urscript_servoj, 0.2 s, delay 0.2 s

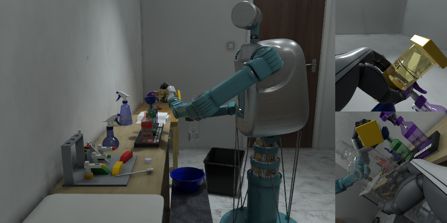R joints 0 19 16 80 114 -89 -9, 356 -231 823, -28 96 7, 96 28 -3, 39, tips 14 16 123, 21 75 125, 4 66 128. L joints 65 11 -91 78 -106 -39 146, 540 -165 975, 64 -75 -19, 9 32 -94, 51, tips 15 -11 125, 21 -77 125, 4 -78 125. Torso joints 268. Base. Camera 401 1464 1225, 7 -98 -21, -100 -7 -2
servoj([0.0031, 0.3376, 0.2873, 1.3996, 1.9913, -1.5476, -0.1544]) # right
rq_move(150) # right
set_thumb([0.014, 0.016, 0.123]) # right
set_index([0.021, 0.075, 0.125]) # right
set_middle([0.004, 0.066, 0.128]) # right
servoj([1.1346, 0.1854, -1.5829, 1.3534, -1.8523, -0.6861, 2.5483]) # left
rq_move(119) # left
set_thumb([0.015, -0.011, 0.125]) # left
set_index([0.021, -0.077, 0.125]) # left
set_middle([0.004, -0.078, 0.125]) # left
set_torso([0.268])
set_base([0.000, 0.000, 0.0000])

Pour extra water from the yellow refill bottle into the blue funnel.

servoj([0.0015, 0.3382, 0.2876, 1.4037, 1.9902, -1.5460, -0.1535]) # right
rq_move(189) # right
set_thumb([0.017, 0.040, 0.119]) # right
set_index([0.020, 0.066, 0.124]) # right
set_middle([0.005, 0.047, 0.121]) # right
servoj([1.1138, 0.1908, -1.5573, 1.3797, -1.8052, -0.6745, 2.5577]) # left
rq_move(159) # left
set_thumb([0.017, -0.026, 0.123]) # left
set_index([0.021, -0.070, 0.124]) # left
set_middle([0.004, -0.073, 0.124]) # left
